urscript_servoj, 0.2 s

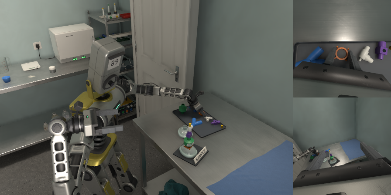R joints 28 64 62 135 -69 89 18, 257 -302 466, 85 52 -8, 52 -85 7, 110. L joints 30 57 -25 87 -142 70 43, 538 495 20, 50 29 -82, 50 -87 0, 38. Torso joints 451. Base. Camera 581 -961 981, -26 82 -51, 96 28 -3
servoj([0.4865, 1.1253, 1.0893, 2.3574, -1.2037, 1.5536, 0.3170]) # right
rq_move(0) # right
servoj([0.5220, 1.0035, -0.4423, 1.5101, -2.4776, 1.2198, 0.7540]) # left
rq_move(168) # left
set_torso([0.451])
set_base([0.000, 0.000, 0.0000])

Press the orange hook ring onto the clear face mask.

servoj([0.5287, 1.0082, -0.4399, 1.5173, -2.4719, 1.2314, 0.7526]) # left
rq_move(191) # left
